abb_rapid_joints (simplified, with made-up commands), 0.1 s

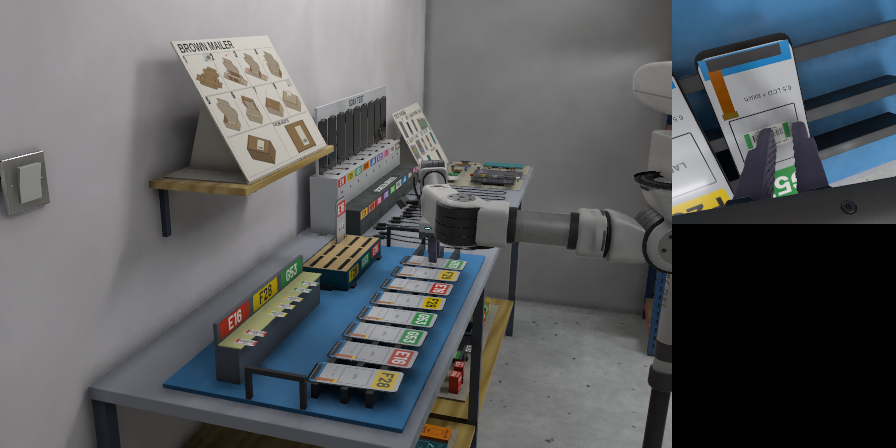R joints 12 92 89 87 85 79 -74, 547 -511 55, -8 -20 -98, -40 -89 21, 16. Torso joints 573. Camera 894 1137 632, -6 -96 -28, -100 6 -1
MoveAbsJ [11.6,91.5,88.8,87.1,85.4,79.4,-74.1], v10, fine, tool0;
g_MoveTo 15.9;
Set_torso [573.3];

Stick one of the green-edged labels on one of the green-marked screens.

MoveAbsJ [12.5,91.4,89.1,86.2,85.4,79.5,-74.1], v40, fine, tool0;
g_MoveTo 16.0;
